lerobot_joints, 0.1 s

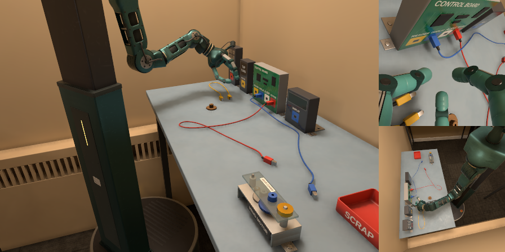R joints 13 1 107 -31 -63 143, 413 -247 110, -12 -79 -60, -97 -2 22, 32, tips 0 -24 153, 21 12 152, -21 12 153. Torso joints 787. Base. Camera -589 -867 461, 67 60 -44, 64 -77 -6
{"j1.pos": 12.7, "j2.pos": 0.6, "j3.pos": 106.5, "j4.pos": -31.0, "j5.pos": -63.5, "j6.pos": 143.5, "grip.pos": 22, "thumb_x.pos": 0.0, "thumb_y.pos": -24.2, "thumb_z.pos": 152.8, "index_x.pos": 21.4, "index_y.pos": 12.3, "index_z.pos": 152.4, "middle_x.pos": -21.0, "middle_y.pos": 12.1, "middle_z.pos": 152.6, "t1.pos": 787.2, "forward.pos": 0.0, "left.pos": 0.0, "turn_left.pos": 0.0}

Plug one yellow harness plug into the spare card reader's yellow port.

{"j1.pos": 10.7, "j2.pos": 3.7, "j3.pos": 103.7, "j4.pos": -29.6, "j5.pos": -70.1, "j6.pos": 151.5, "grip.pos": 22, "thumb_x.pos": 0.0, "thumb_y.pos": -24.2, "thumb_z.pos": 152.8, "index_x.pos": 21.5, "index_y.pos": 12.3, "index_z.pos": 152.4, "middle_x.pos": -20.9, "middle_y.pos": 12.5, "middle_z.pos": 152.5, "t1.pos": 787.2, "forward.pos": 0.1, "left.pos": 0.0, "turn_left.pos": 0.0}
